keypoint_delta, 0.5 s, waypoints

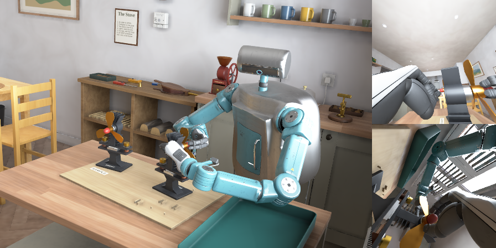R 42 525 1448, -69 0 -73, 70 -26 -66, 31, tips 15 24 125, 21 70 126, 4 70 125. L -32 520 1364, -38 37 85, 65 76 -4, 0, tips 21 -44 80, 17 -48 125, 6 -43 74. Base. Camera 707, 2 29 96, 100 -7 0

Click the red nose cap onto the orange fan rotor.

R500499499522493481478510522t503528492i499477494m500488497 L499500499502501500502502501t500500500i500501500m500500500 B500500500
